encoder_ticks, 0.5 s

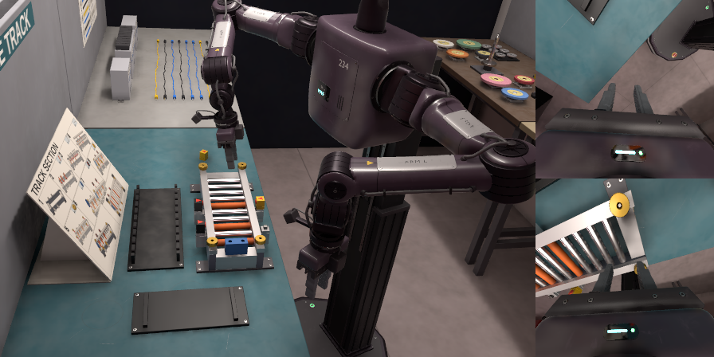R joints 94 67 -114 131 -72 -1 4, 296 -225 118, -15 10 -98, -54 -84 -1, 42. L joints 106 82 -119 123 -77 -6 -120, 355 348 138, 0 0 -100, -94 -34 0, 33. Torso joints 858. Base. Camera 862 966 898, -43 -73 -53, -89 46 8
3121,2812,751,3535,1226,2035,2092,42,3249,2979,697,3442,1169,1984,679,33,858,0,0,2048

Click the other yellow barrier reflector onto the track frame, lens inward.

3098,3095,752,3450,1222,1954,1861,42,3247,2976,696,3440,1171,1984,679,33,859,0,0,2048
